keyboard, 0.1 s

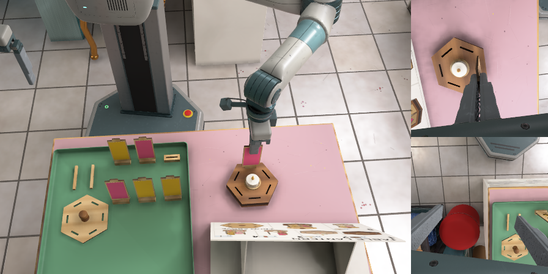R -530 906 795, 0 100 0, 99 0 -11, 128. L 125 1084 682, 0 100 0, -7 0 100, 3. Base. Camera 2055, -1 83 55, 100 1 0

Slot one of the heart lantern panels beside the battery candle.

L> f3 x3
